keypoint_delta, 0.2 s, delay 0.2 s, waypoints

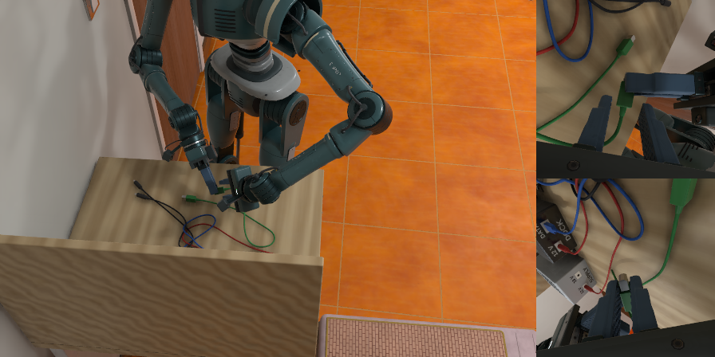R -178 1263 1012, 38 66 -65, 2 70 72, 12. L -142 1248 999, -53 67 53, -21 -70 68, 31. Base. Camera 2162, -2 77 64, 100 2 0

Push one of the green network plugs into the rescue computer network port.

R500500500500508508499492491 L491513510500500500500500500 B500500500
